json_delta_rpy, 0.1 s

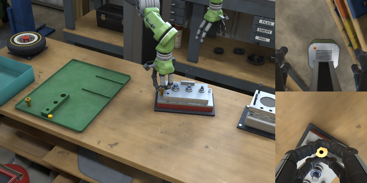R 572 -393 91, 0 0 -100, -99 10 0, 0, tips 19 -3 145, 18 4 144, -18 4 146, -18 -5 146. L 385 45 135, 0 0 -100, 0 -100 0, 126, tips 18 74 147, 18 -74 147, -18 -74 147, -18 74 147. Base. Camera 1545 -1162 984, -67 44 -60, 54 84 2

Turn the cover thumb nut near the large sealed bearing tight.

{"right": {"position": {"x": 0.8, "y": -0.2, "z": 0.3}, "rotation": {"roll": 0.1, "pitch": -0.1, "yaw": -12.6}}}
